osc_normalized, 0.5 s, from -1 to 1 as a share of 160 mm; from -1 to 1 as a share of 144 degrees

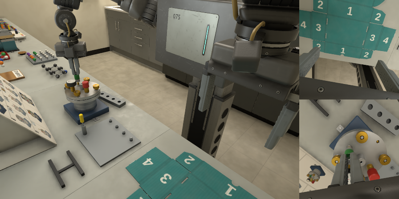R 450 -322 183, 0 1 -100, -86 51 0, 6. L 424 345 323, 0 0 -100, 0 -100 0, 110. Base. Camera 697 438 517, -56 -63 -53, -76 65 3

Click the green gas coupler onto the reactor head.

[0.001, 0.000, -0.069, 0.000, 0.000, 0.000, 1.00, 0.000, 0.000, 0.000, 0.000, 0.000, 0.000, -1.00, 0.000, 0.000, 0.000]
